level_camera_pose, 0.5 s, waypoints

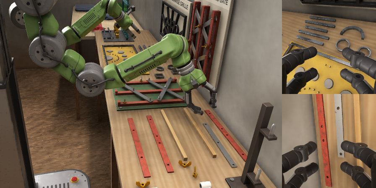R 259 498 872, 53 84 -14, -85 52 -11, 35, tips 18 -26 147, 18 26 147, -18 26 147, -18 -25 147. L -23 406 1513, 47 64 60, 56 31 -77, 36, tips 18 26 147, 18 -26 147, -18 -26 147, -18 26 146. Base. Camera 1447, 2 46 89, 100 -5 0
R565624468553584486415552489035t500500500i500500500m500500500r500500500 L494602628547564560556531423036t500500500i500500500m500500500r500500500 B500500500

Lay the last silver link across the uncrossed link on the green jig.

R573632448508600497402507482035i500501500 Lr500499500
